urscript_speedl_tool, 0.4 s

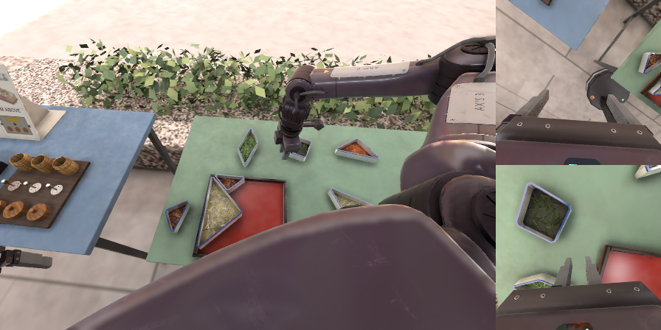R 133 582 415, 0 100 0, 15 0 -99, 24. L -472 443 14, 0 100 0, 91 0 42, 110. Base. Head -25 58. Camera 677, 0 85 53, 100 0 0

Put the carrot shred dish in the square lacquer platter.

speedl(in_tool([0.231, -0.041, 0.000, 0.01, 0.00, -0.25]), a=5) # right
rq_move(200) # right
speedl(in_tool([0.000, 0.001, 0.000, 0.00, 0.00, 0.00]), a=5) # left
rq_move(0) # left
set_base([0.000, 0.000, 0.000])
set_head([0.00, 0.00])
